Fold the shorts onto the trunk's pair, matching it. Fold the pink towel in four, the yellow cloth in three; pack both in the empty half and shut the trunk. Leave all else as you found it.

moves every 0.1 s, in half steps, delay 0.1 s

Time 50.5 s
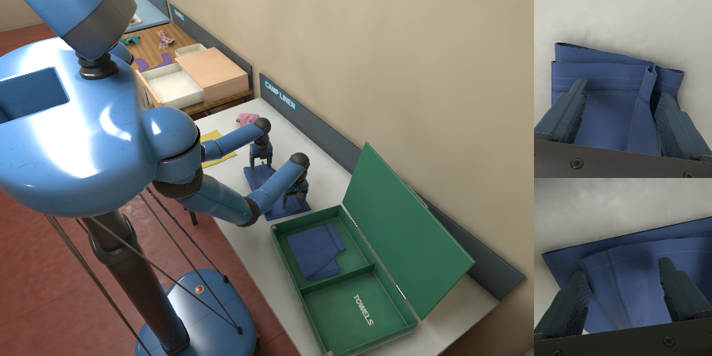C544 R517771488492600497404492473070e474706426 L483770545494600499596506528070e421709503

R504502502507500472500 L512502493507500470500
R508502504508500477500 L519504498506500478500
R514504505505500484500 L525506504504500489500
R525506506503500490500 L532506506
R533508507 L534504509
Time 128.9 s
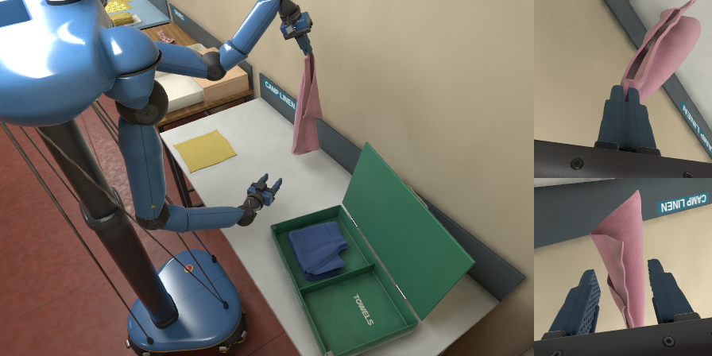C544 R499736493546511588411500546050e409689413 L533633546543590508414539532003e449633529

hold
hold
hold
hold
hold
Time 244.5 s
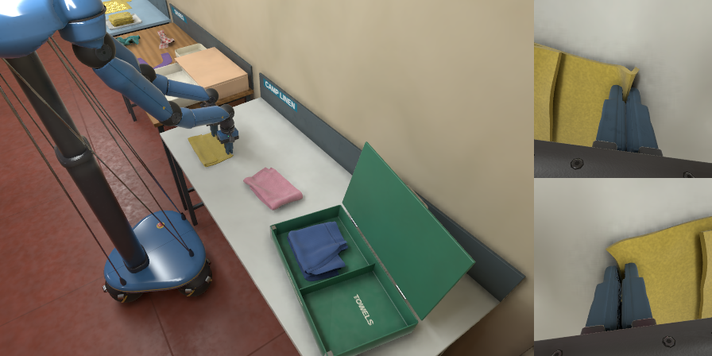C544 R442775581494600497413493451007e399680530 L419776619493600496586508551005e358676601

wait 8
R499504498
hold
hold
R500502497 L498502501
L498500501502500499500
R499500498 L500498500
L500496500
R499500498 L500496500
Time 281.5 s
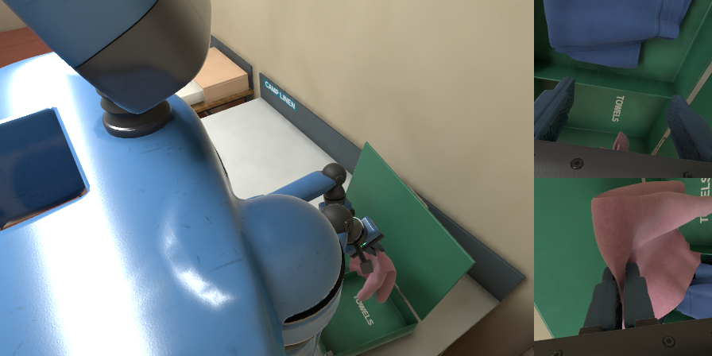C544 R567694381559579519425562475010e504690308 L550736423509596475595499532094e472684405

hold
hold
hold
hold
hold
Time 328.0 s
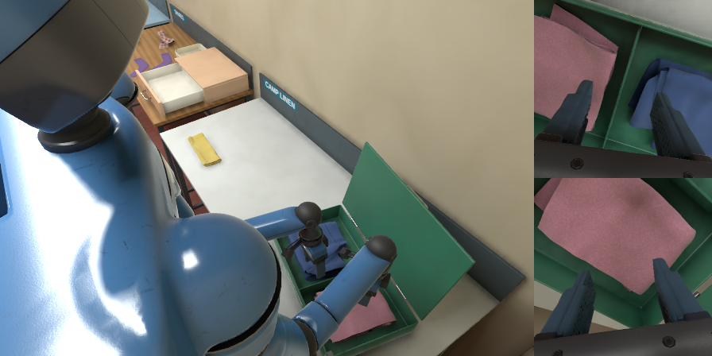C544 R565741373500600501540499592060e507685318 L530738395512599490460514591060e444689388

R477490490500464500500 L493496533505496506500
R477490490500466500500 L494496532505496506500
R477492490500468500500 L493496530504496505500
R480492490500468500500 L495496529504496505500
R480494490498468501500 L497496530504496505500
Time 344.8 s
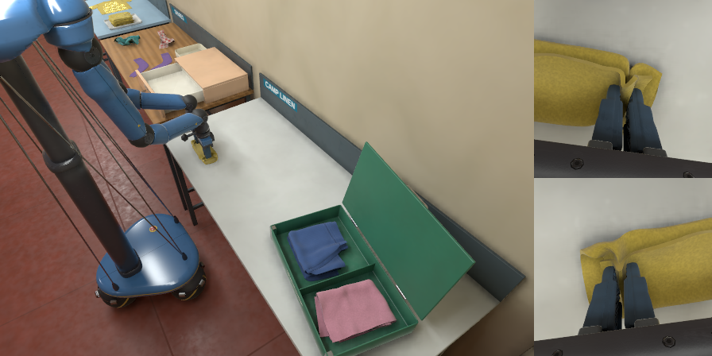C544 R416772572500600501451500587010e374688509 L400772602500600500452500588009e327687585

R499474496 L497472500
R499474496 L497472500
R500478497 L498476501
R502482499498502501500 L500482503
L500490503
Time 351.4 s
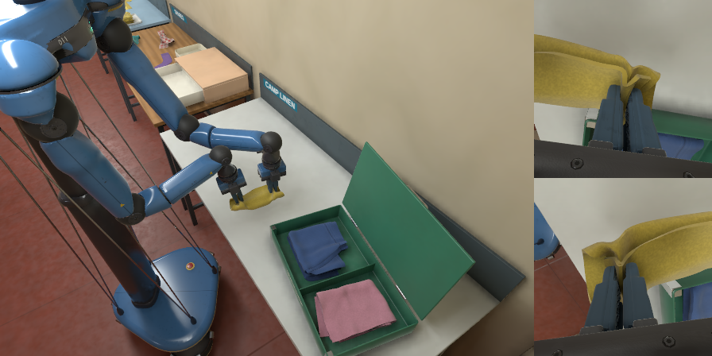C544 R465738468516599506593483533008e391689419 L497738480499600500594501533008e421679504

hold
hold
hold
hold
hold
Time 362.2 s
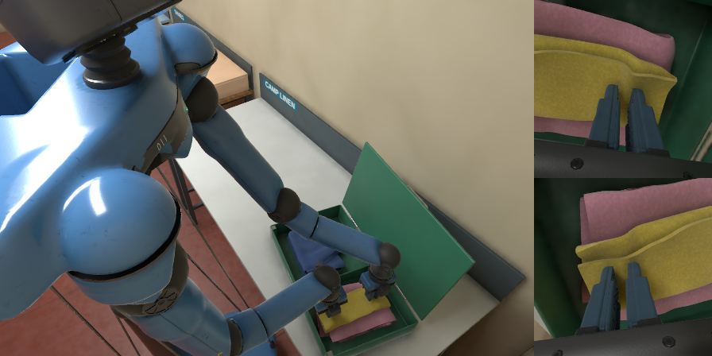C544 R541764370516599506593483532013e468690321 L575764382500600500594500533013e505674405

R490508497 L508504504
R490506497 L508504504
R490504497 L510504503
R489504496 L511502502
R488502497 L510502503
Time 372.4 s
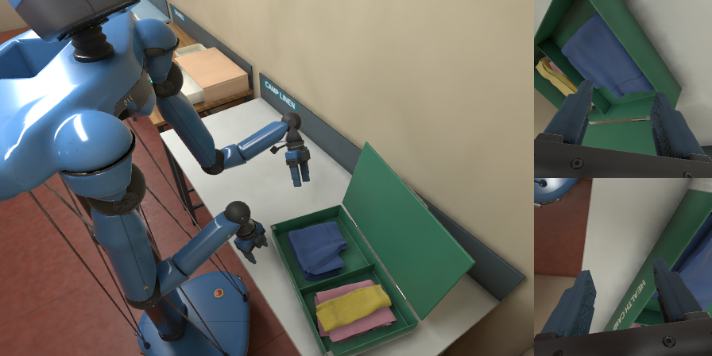C544 R484745413520598507555483582059e411706361 L526728478516582445550541576059e444704485

L517484510486476515500
L518484511488478517500
L518484511487478520500
L521484512487476520500
L521482512487476520500
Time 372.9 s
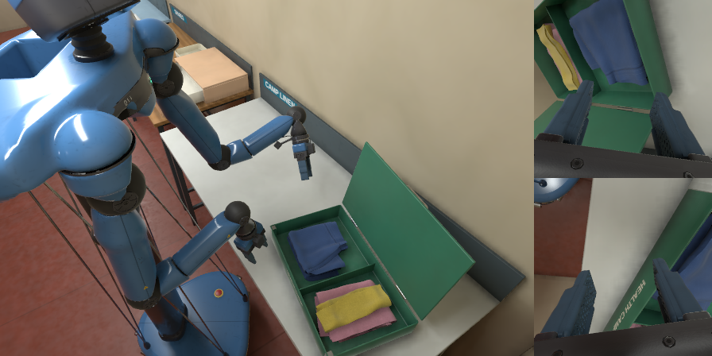C544 R484745413520598507555483582059e411706361 L531724481516578439524557579059e449702488

L521480512486476518500
L522480513484476519500
L522482513486474521500
L524482512486474521500
L524482512486474521500
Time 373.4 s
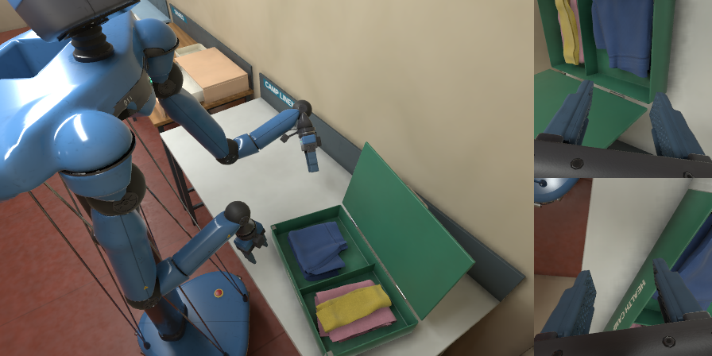C544 R484745413520598507555483582059e411706361 L537719484517572433493569572059e456699492

L524482512486474521500
L522484509487476520500
L514490505491486512500
L504496502
hold
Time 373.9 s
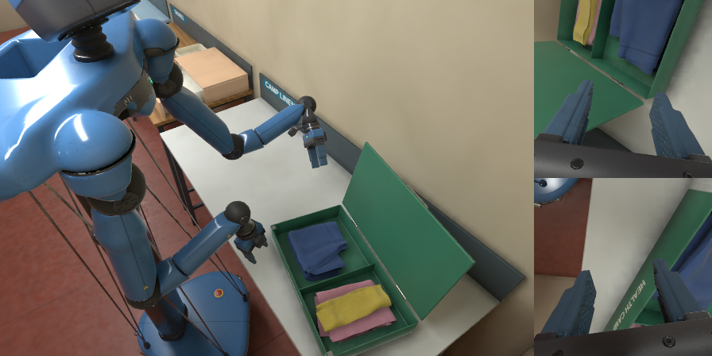C544 R484745413520598507555483582059e411706361 L542716486518567428469573561059e461696496

hold
hold
hold
L511492504494490512500
L519484508487480522500
L522482509485480526500
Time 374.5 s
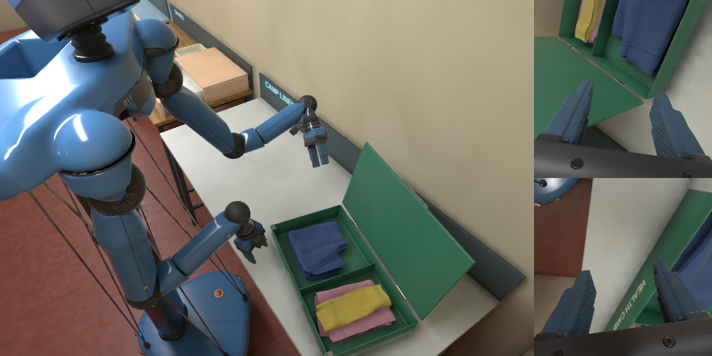C544 R484745413520598507555483582059e411706361 L544714487518566427462573556059e462695496

L523484508485480526500
L522484506484480525500
L522484506485480524500
L524484505486480525500
L522484503486480525500
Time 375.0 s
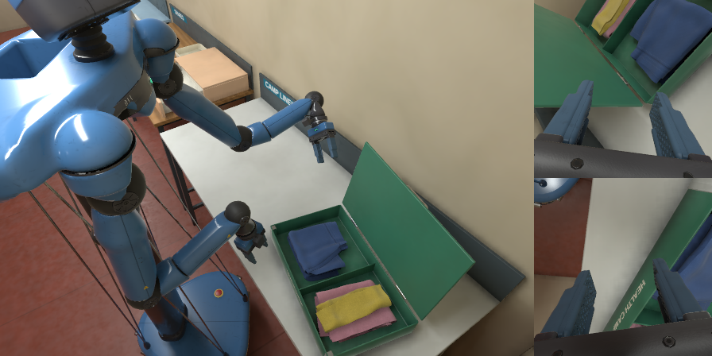C544 R484745413520598507555483582059e411706361 L550710489518559421435567536059e468691500

L522484503485480524500
L522486503485480524500
L522488503487482522500
L521490502487482522500
L520490500487484522500
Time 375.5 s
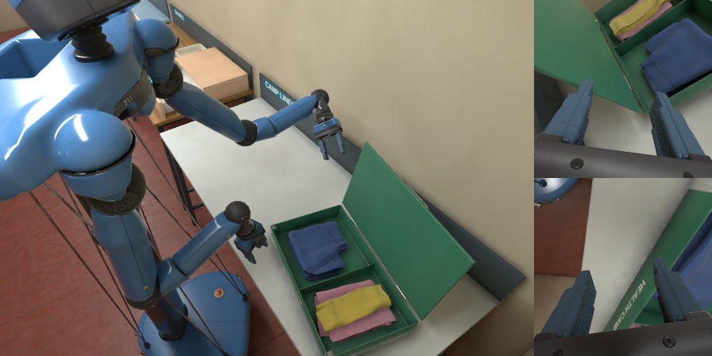C544 R484745413520598507555483582059e411706361 L556706490519552417416553514059e473686503

L518490501490484523500
L518490501491486524500
L517492500490488523500
L517494500491488522500
L517494500493488520500
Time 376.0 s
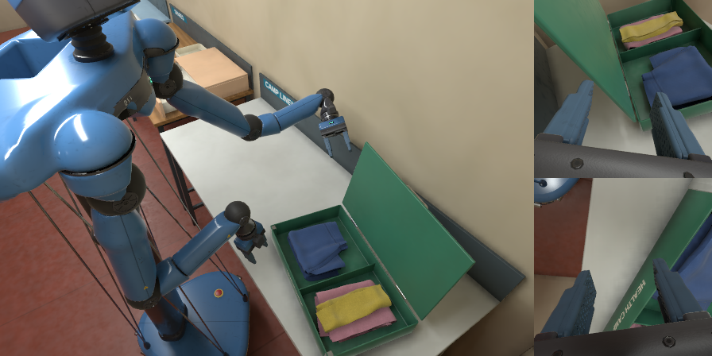C544 R484745413520598507555483582059e411706361 L561704490520548414406534497059e478682505

L516494498493488520500
L518494497493488520500
L515494496493488520500
L515494496493490520500
L516496498493490518500
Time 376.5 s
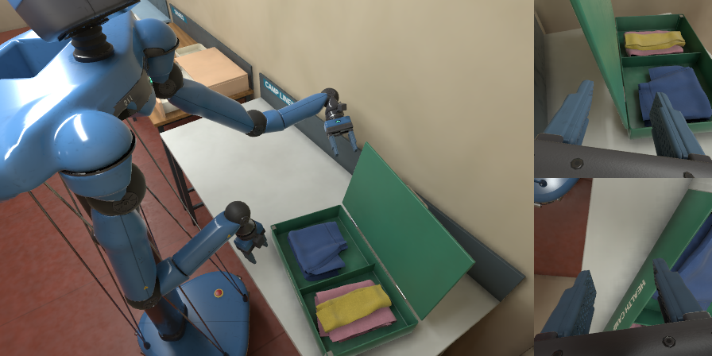C544 R484745413520598507555483582059e411706361 L566702489520546413402513485059e482678506

L516494498493490518500
L513494498493490518500
L513496498495490516500
L513496498494492515500
L512496496494492515500
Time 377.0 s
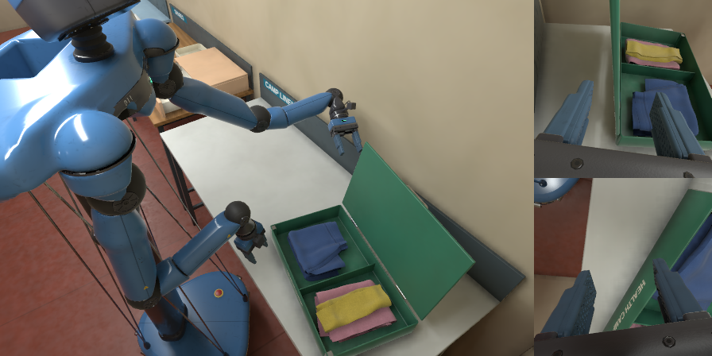C544 R484745413520598507555483582059e411706361 L570701489520544412403496475059e485674507

L512498496494492515500
L514498495494492515500
L514496495495492516500
L512498496495492514500
L506498498498494507500
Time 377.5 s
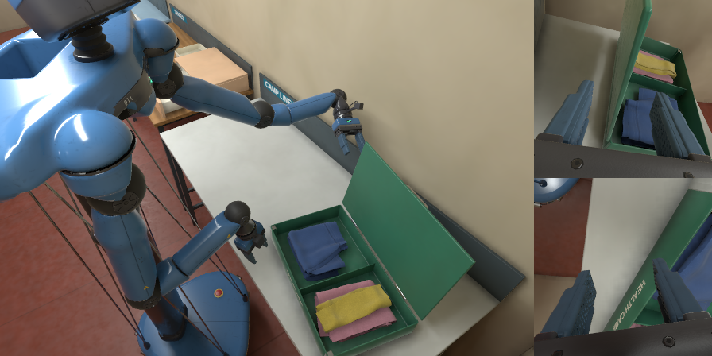C544 R484745413520598507555483582059e411706361 L574701487520541411407479469059e489670507

L500500500500498503500
hold
L500498500
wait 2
L500494493502500499481
L499488486500500497500
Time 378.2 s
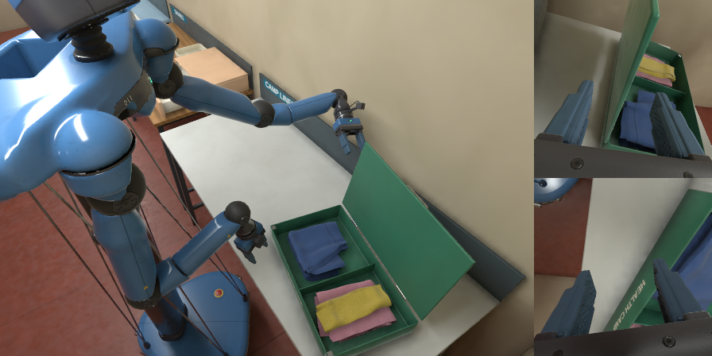C544 R484745413520598507555483582059e411706361 L574701487521541411408477468059e489669507

L503484480501500494500
L505484476
L505488474502500496500
L508490471
L508492471
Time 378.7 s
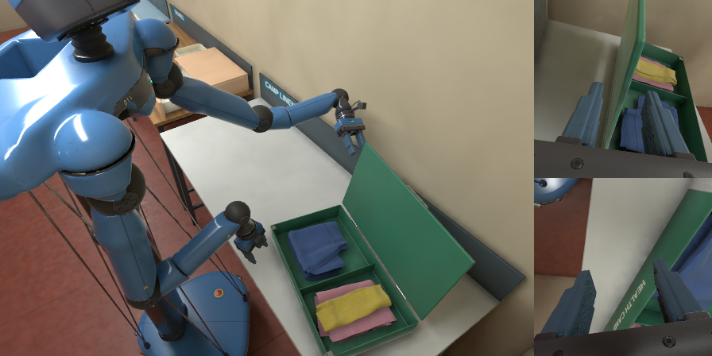C544 R484745413520598507555483582059e411706361 L575697482523542412407481467040e488672504

L510494473
L509498476
L507498482
L504498492
hold
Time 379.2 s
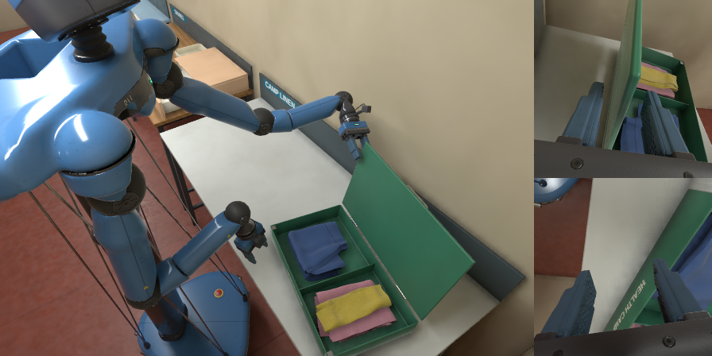C544 R484745413520598507555483582059e411706361 L578696475523542412407481467040e489673501

L500500500
hold
L499500498500500500472
hold
hold
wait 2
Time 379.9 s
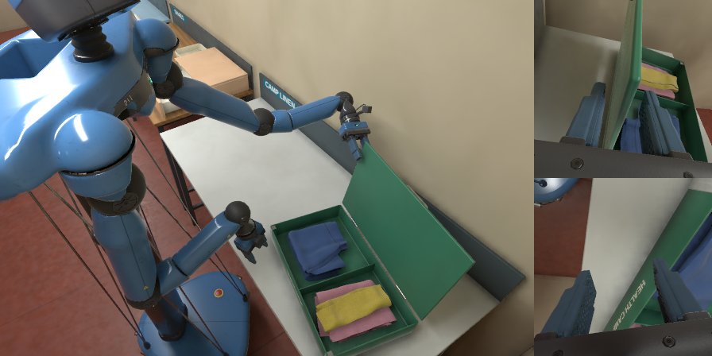C544 R484745413520598507555483582059e411706361 L578696474523542412407482467022e489673500

hold
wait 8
L498498501500500497500
L494498499502500496500
L489498496502500496500
L486498495501500494500
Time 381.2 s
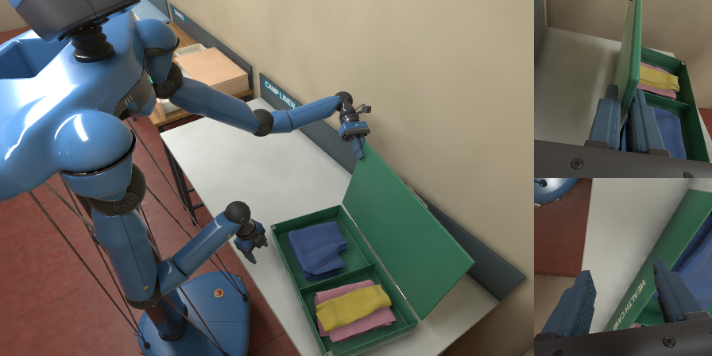C544 R484745413520598507555483582059e411706361 L578696474524542412407483467013e488674500

L486496495501500494500
L488496497502500496500
L489498496502500496500
L489498496501500494500
L489498496
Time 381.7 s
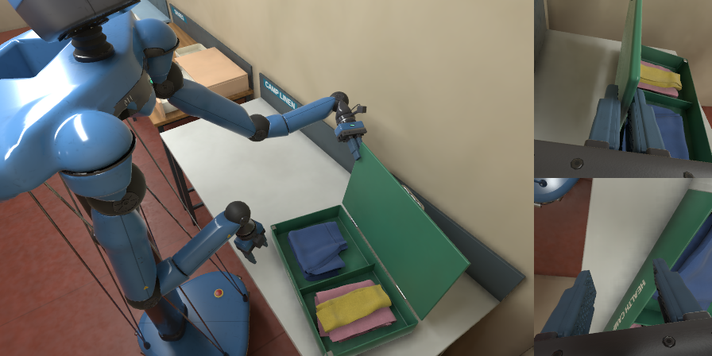C544 R484745413520598507555483582059e411706361 L575695473526542413407488467013e484678499

L489498496502502496500
L489498496501502494500
L489498496501500494500
L489498496502500496500
L486498495502500496500
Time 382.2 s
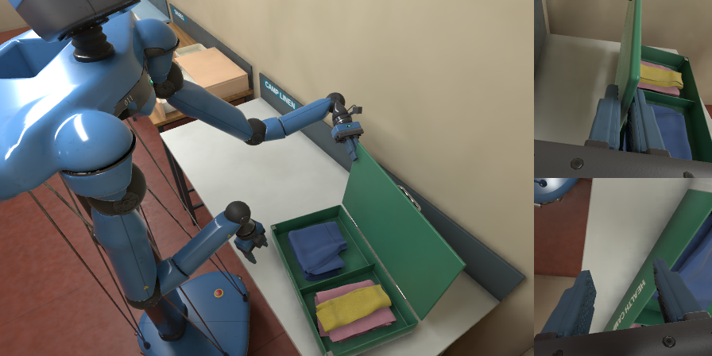C544 R484745413520598507555483582059e411706361 L572695472527542413406493467013e481682498

L489498496502500496500
hold
hold
hold
L485498494502500493500
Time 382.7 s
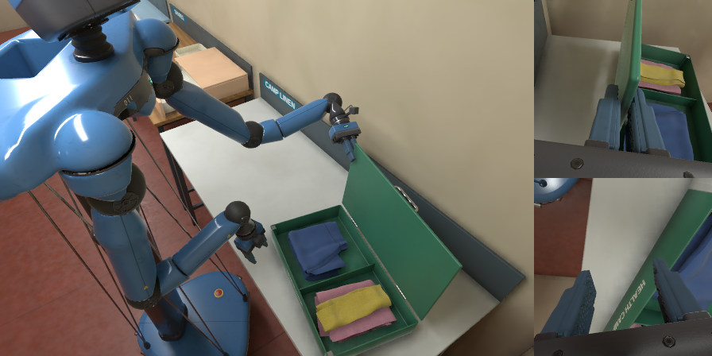C544 R484745413520598507555483582059e411706361 L570695472528543414406495467012e479684497

L472498489505500486500
L463500488505500484500
L460500487505500484500
L459502486507500482500
L458504484506502481500
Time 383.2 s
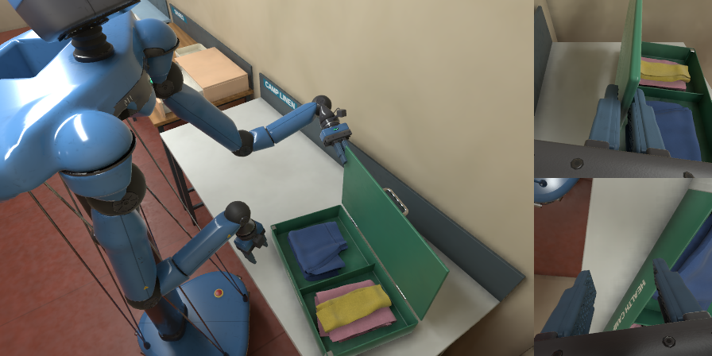C544 R484745413520598507555483582059e411706361 L562695469534543416406509467012e470691494

L455506484507502480500
L454510482507500480500
L454512482506500478500
L452514483508500477500
L452516483508500477500
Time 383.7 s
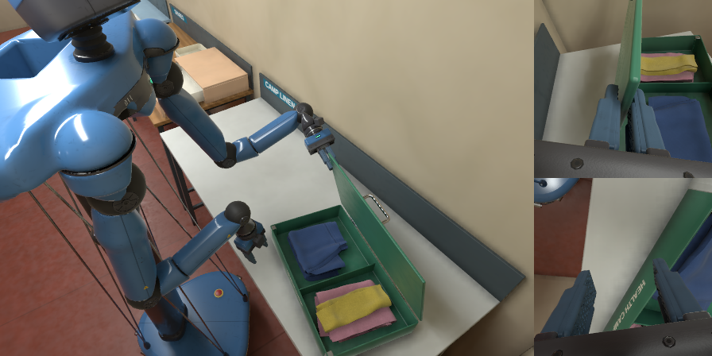C544 R484745413520598507555483582059e411706361 L550698465542540419410530468012e455700489

L454518482508502477500
L456520485509502478500
L459522486507500480500
L461524485507500480500
L462524486507500480500
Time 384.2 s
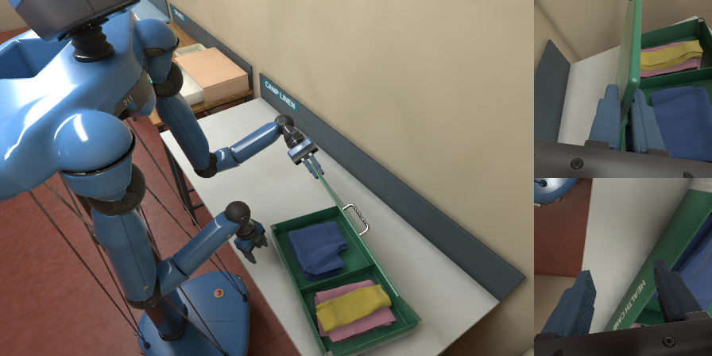C544 R484745413520598507555483582059e411706361 L537703460550537422419551471012e437705483

L466524488506500481500
L472522489505500484500
L474522489504500485500
L476520491505500486500
L480520493505500486500
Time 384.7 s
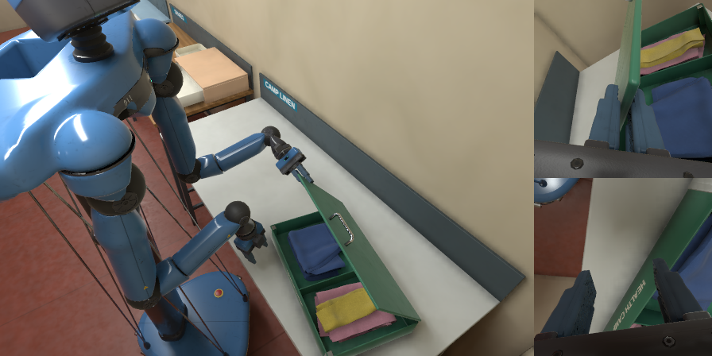C544 R484745413520598507555483582059e411706361 L528710457557532424429566475012e420707477

L482518493503500488500
L484516495503500490500
L486514495504500492500
L488512497504500492500
L490512497502500493500
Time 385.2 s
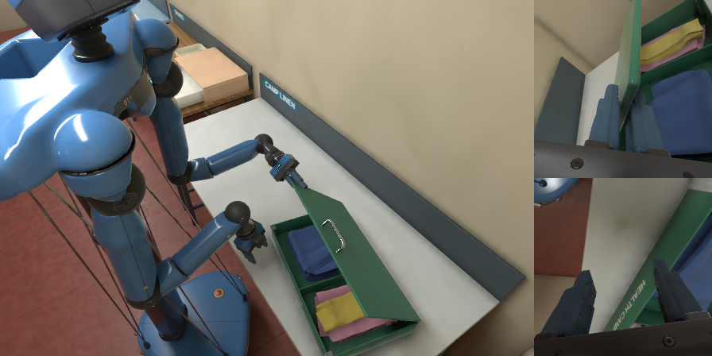C544 R484745413520598507555483582059e411706361 L524715455559529425436573477012e414707475

L490510497502500493500
L493508498501500494500
L496506498500500497500
hold
hold
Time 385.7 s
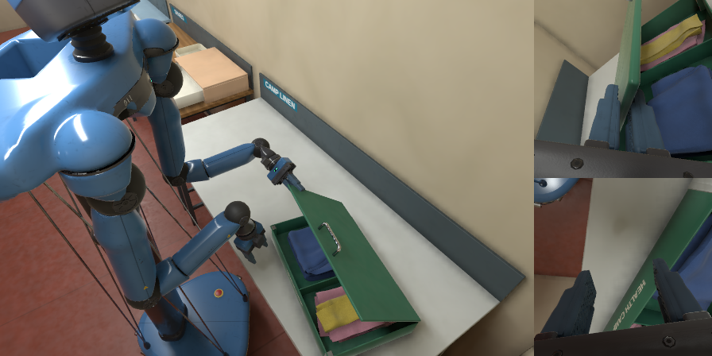C544 R484745413520598507555483582059e411706361 L522717455561527425439577478012e411706474

hold
L497502500500500497500
L493506498502500496500
L490512497502500493500
L489514496504500492500
L488516497503500490500
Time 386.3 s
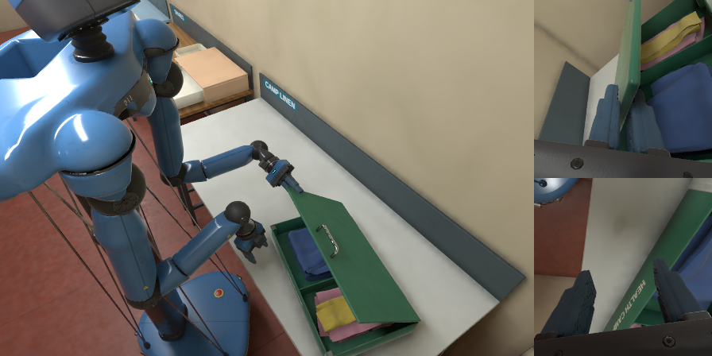C544 R484745413520598507555483582059e411706361 L521719454562526426443579480012e409706473

L486520495504500489500
L485524494505500486500
L482530493505500484500
L481534494505500484500
L480536493507500482500
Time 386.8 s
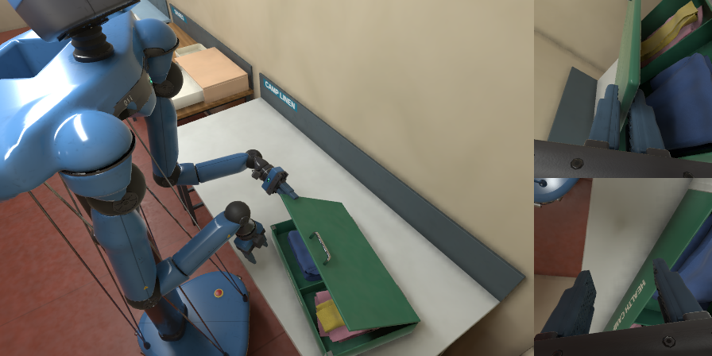C544 R484745413520598507555483582059e411706361 L516727453565520427454588484013e402705471

L481538494507500480500
L482540493507500480500
L484542495507500482500
L486540495507500482500
L489538496507500482500
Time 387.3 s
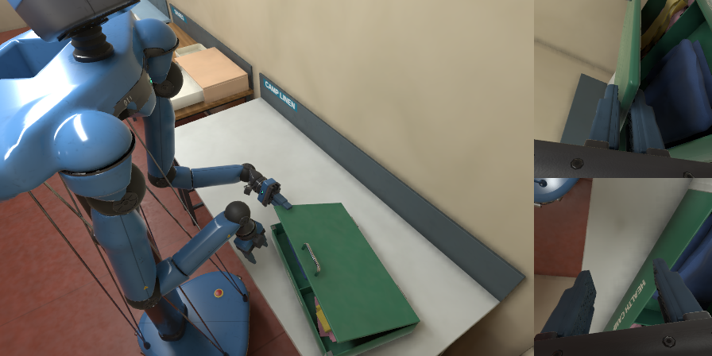C544 R484745413520598507555483582059e411706361 L511737451568514428470595490013e399704470

L490534497505500484500
L493530498505500486500
L494526499504500489500
L496522498504500489500
L496518498504500492500
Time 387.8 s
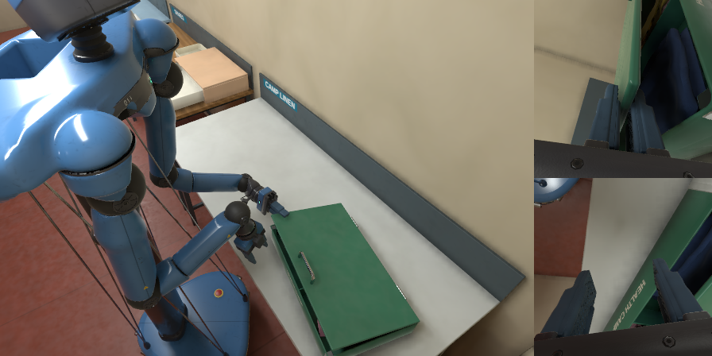C544 R484745413520598507555483582059e411706361 L509746450570508429483598494013e401704471

L497514500502500493500
L497510500501500494500
L499506498
hold
hold
